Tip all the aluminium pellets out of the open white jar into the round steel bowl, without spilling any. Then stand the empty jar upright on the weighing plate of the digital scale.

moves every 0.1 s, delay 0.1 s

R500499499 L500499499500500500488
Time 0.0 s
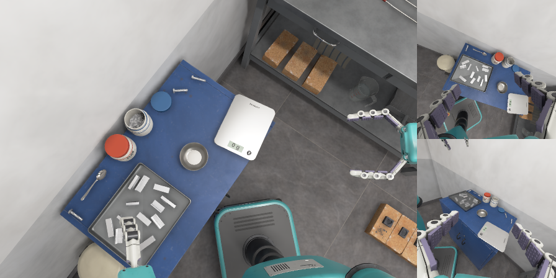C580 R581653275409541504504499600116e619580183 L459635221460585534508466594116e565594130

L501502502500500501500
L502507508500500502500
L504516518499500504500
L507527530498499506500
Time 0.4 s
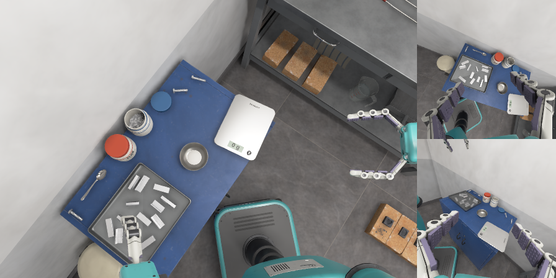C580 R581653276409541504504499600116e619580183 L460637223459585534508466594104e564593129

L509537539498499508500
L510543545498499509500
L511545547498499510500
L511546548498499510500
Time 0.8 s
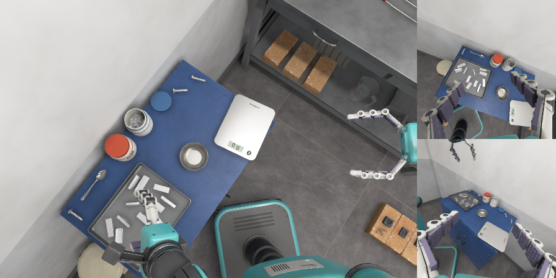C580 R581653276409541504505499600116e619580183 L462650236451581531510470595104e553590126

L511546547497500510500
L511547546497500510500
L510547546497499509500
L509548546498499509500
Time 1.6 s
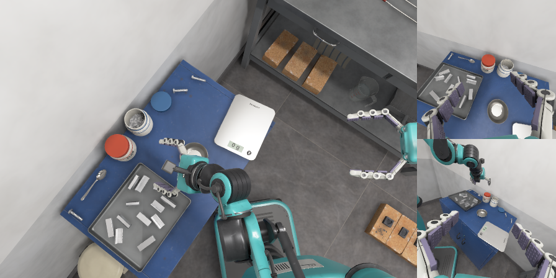C580 R581653276409541505505499600116e619580183 L468683269431568524514480597104e527580169

L504551543497499510500
L502551543497499511500
L501552543496499512500
L499552543496499512500
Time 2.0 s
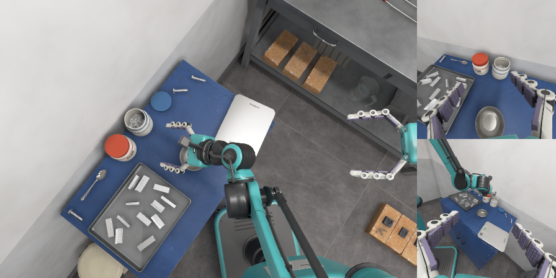C580 R581653275409541505505499600116e618580182 L468701284422559520515486598104e525590202

L495552542496499513500
L491552540496498514500
L484552538495498516500
L477550534495498516500
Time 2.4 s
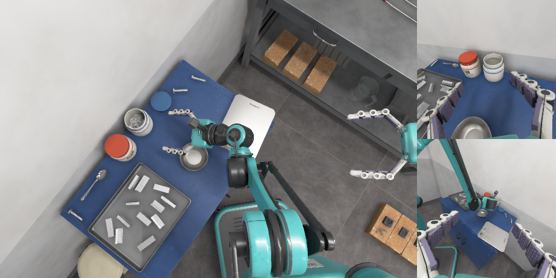C580 R581653275409541505505499600116e618580182 L466719299413546516515493599104e525611228

L473542527496499513500
L473530517
L480517508
hold
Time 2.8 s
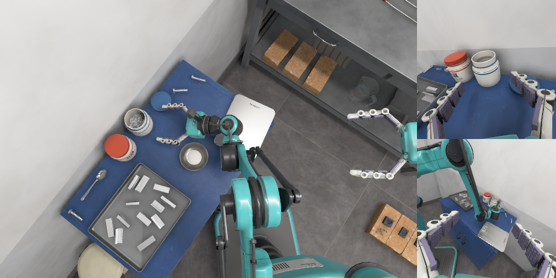C580 R581653276409541504505499600116e618580182 L457733308407534513513500599104e522634242

L496501500
hold
hold
hold
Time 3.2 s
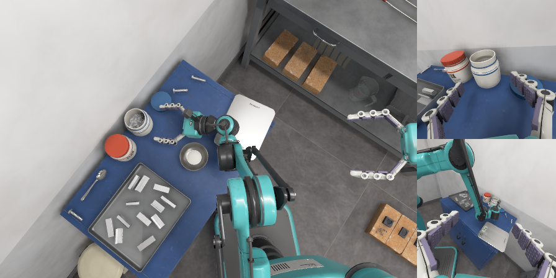C580 R581653275409541504505499600116e618580182 L456735309407535513514500599104e521637243

L500498499
hold
L500497498
L500496498
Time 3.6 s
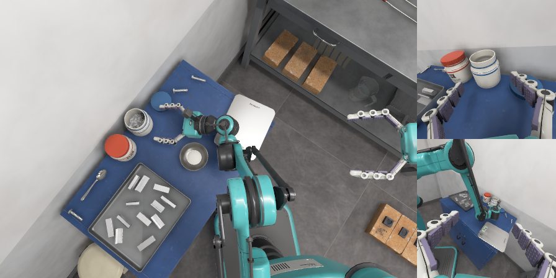C580 R581653275409541504504499600116e618580182 L456735309407535513514500599104e521637243

hold
hold
hold
L496500500
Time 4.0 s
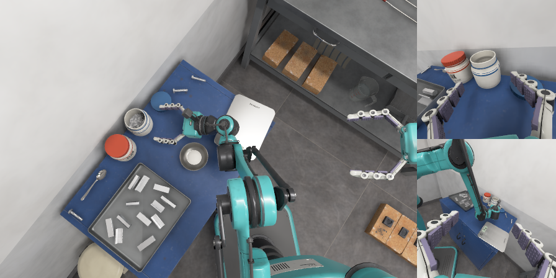C580 R581653275409541504504499600116e618580182 L456734308407535513514500599104e521636243

L490502501
L479506502500500501500
L470509503
L465511504
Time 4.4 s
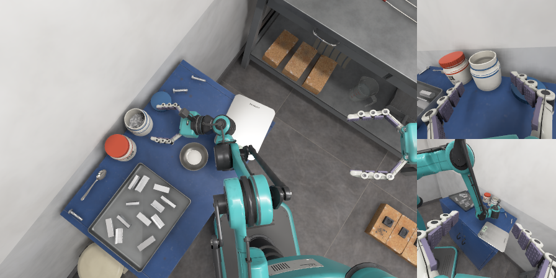C580 R581653275409541504504499600116e618580182 L452736309407534513514500599104e519637243

L465511504
L468510503
L473508503
L479506502
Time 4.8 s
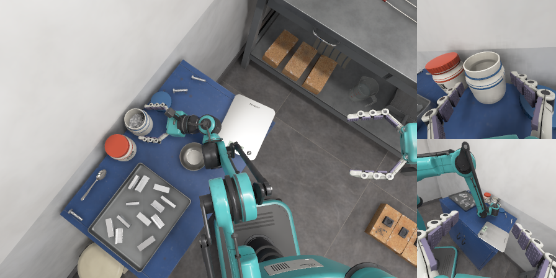C580 R581653275409541504505499600116e618580182 L440740310407534513514500599104e512643244

L485504501
hold
hold
L499498499
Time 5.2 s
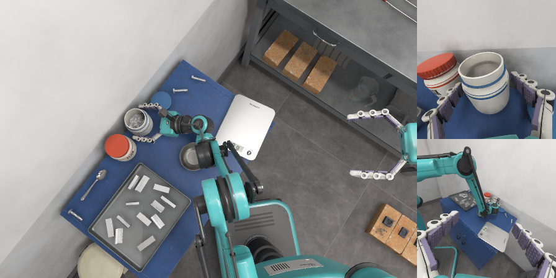C580 R581653275409541504505499600116e618580182 L435742311407534513514500599104e509645244

L500498499501500500474
hold
hold
hold
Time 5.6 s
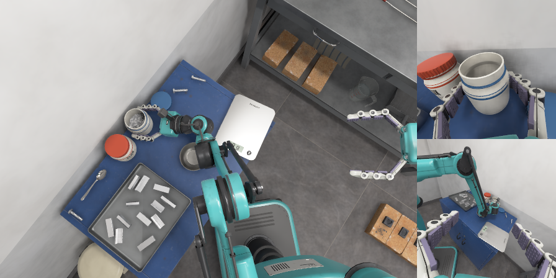C580 R581653275409541504504499600116e618580182 L435742311407534513514500599088e508645244

hold
hold
hold
L505492497501499500500
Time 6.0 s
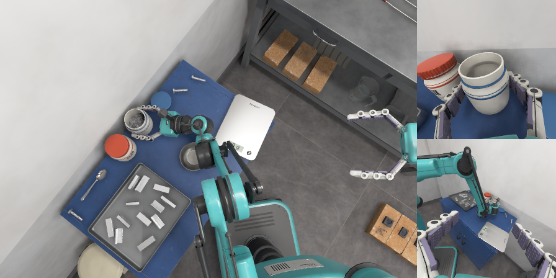C580 R581653275409541504504499600116e618580182 L435742311407534513514500599088e509645244

L510484495503498500500
L517477493508494500500
L522473492513491501500
L524475492516488501500
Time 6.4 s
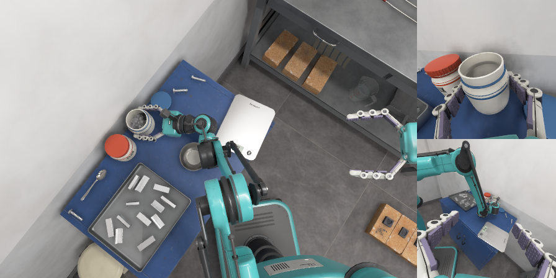C580 R581653275409541504504499600116e618580182 L438737310406533511510494599088e510642243

L523478493517487501500
L523482493518487501500
L523485493518487501500
L524487493518487501500
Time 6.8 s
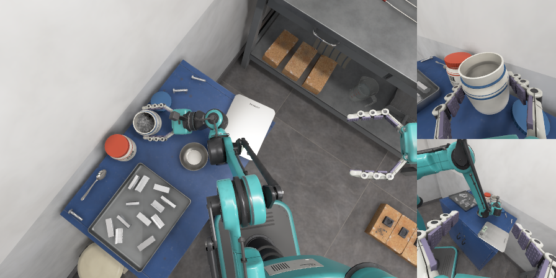C580 R581653276409541504504499600116e618580182 L446730308405531504495474596088e516638243

L524488493518487501500
L525490494518487501500
L525491493518487501500
L525493493518487501500
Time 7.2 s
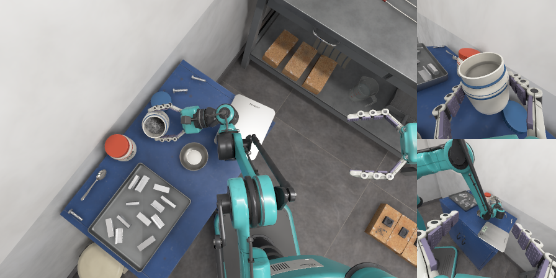C580 R581653275409541504504499600116e618580182 L455727306405530495481454587088e521636243

L525494493518487501500
L525495494518487501500
L524496494518487501500
L524498494518487501500
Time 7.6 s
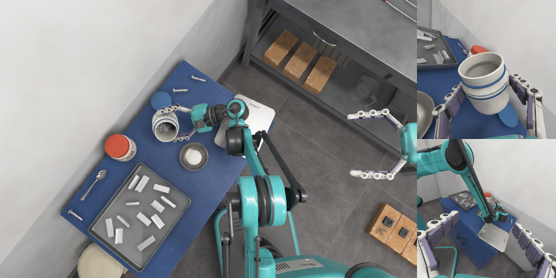C580 R581653275409541504504499600116e618580182 L463726304406530487470437571088e526636243

L523500493519487501500
L523501494518487501500
L522502494517488501500
L517502495514490501500
